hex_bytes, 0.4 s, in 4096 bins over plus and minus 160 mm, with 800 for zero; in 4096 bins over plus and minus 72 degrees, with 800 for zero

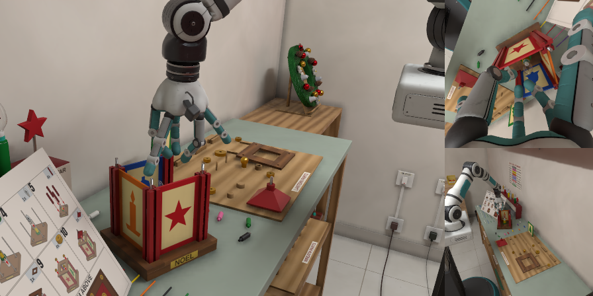R -68 296 778, -3 100 7, -79 -7 61, 20, tips 0 -18 147, 109 -35 133, 10 15 147, -11 15 147, -108 -35 133. Base. Camera 526, 2 34 94, 100 -6 0

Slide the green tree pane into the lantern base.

4A8BF884B7FE81B795DEB8008008008097F97FE8008008008008008007FB8037EF800800800
